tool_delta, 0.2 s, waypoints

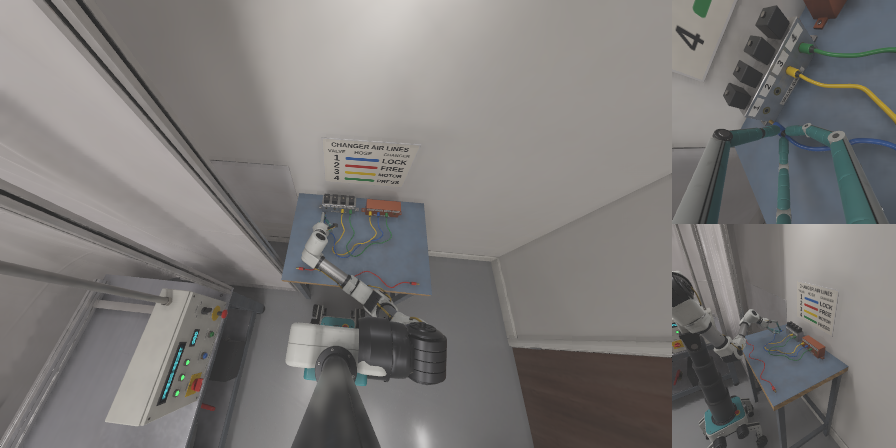R -64 1093 572, 7 67 74, -6 74 -67, 9, tips 0 -14 199, 8 4 200, -8 4 199. Base. Camera 1150, 0 89 45, 100 0 0

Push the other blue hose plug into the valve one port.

R500495522499501501491i492498497m509499497 B500500500
